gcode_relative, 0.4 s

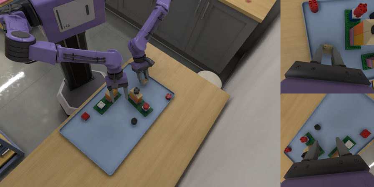R 559 -28 139, 41 -9 -91, -37 -93 -7, 56. L 499 177 48, 47 -2 -88, -5 -100 0, 30. Base. Camera 942 -298 1030, -34 36 -87, 59 80 10

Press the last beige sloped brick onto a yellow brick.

T1 G91 G1 X22.0 Y5.5 Z-2.8 A-0.4 B-1.7 C15.3 S55.7
T2 G91 G1 X-5.0 Y-37.4 Z37.4 A0.1 B-0.1 C-14.7 S20.7
